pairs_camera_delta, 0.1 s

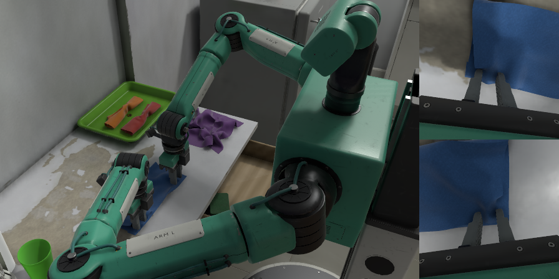R -107 121 1338, 0 78 63, 41 -57 71, 23. L -200 233 1195, -1 79 62, 41 -56 72, 23. Base. Camera 1692, 1 -78 -62

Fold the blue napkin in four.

R: position x=+1 y=-1 z=+3 rotation rx=+0.1 ry=+0.0 rz=-0.1 grip=+5 | L: position x=-2 y=+3 z=-2 grip=+5 | base forward=+0 left=+0 turn_left=+0.0
